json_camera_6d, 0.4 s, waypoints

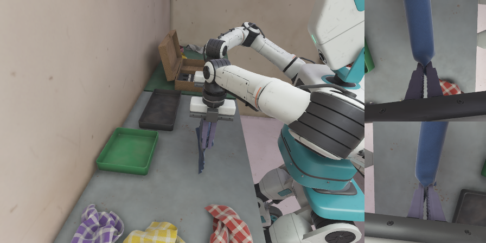R 106 -42 860, -4 81 58, -99 -10 6, 7. L 83 76 694, -4 81 59, 99 10 -7, 7. Base. Camera 624, 4 -81 -58
{"right": {"position": [0.106, -0.042, 0.860], "rotation": [-0.109, 0.578, -0.809, -0.993, -0.096, 0.064], "gripper": 0.007}, "left": {"position": [0.083, 0.076, 0.694], "rotation": [0.111, -0.578, 0.808, 0.993, 0.099, -0.065], "gripper": 0.007}, "base": [0.000, 0.000, 0.000]}

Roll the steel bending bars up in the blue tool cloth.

{"right": {"position": [0.096, -0.016, 0.879], "rotation": [-0.108, 0.577, -0.810, -0.993, -0.096, 0.064], "gripper": 0.006}, "left": {"position": [0.073, 0.101, 0.713], "rotation": [0.111, -0.580, 0.807, 0.993, 0.098, -0.066], "gripper": 0.006}, "base": [0.000, 0.000, 0.000]}
